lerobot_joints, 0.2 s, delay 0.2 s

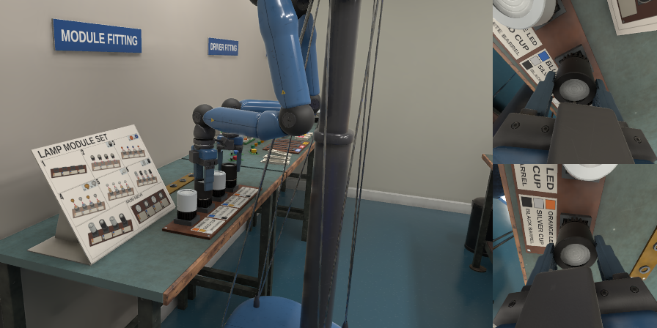R joints -39 -20 112 0 -93 -66, 262 -70 896, 0 0 -100, 97 26 0, 58. L joints -16 -25 116 0 -91 66, 270 161 896, 0 0 -100, 77 -64 0, 58. Torso joints 830. Base. Camera -236 1381 1314, 28 -93 -25, -95 -30 4
{"right_j1.pos": -38.5, "right_j2.pos": -19.5, "right_j3.pos": 112.5, "right_j4.pos": 0.0, "right_j5.pos": -92.6, "right_j6.pos": -66.5, "right_grip.pos": 62, "left_j1.pos": -15.7, "left_j2.pos": -25.0, "left_j3.pos": 116.3, "left_j4.pos": 0.2, "left_j5.pos": -91.4, "left_j6.pos": 65.9, "left_grip.pos": 62, "t1.pos": 829.6, "forward.pos": 0.0, "left.pos": 0.0, "turn_left.pos": 0.0}

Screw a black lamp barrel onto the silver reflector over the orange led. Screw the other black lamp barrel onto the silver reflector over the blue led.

{"right_j1.pos": -38.4, "right_j2.pos": -19.6, "right_j3.pos": 112.2, "right_j4.pos": 0.3, "right_j5.pos": -92.3, "right_j6.pos": -15.0, "right_grip.pos": 50, "left_j1.pos": -15.6, "left_j2.pos": -25.3, "left_j3.pos": 116.0, "left_j4.pos": 0.2, "left_j5.pos": -90.5, "left_j6.pos": 14.3, "left_grip.pos": 50, "t1.pos": 829.1, "forward.pos": 0.0, "left.pos": 0.1, "turn_left.pos": 0.0}
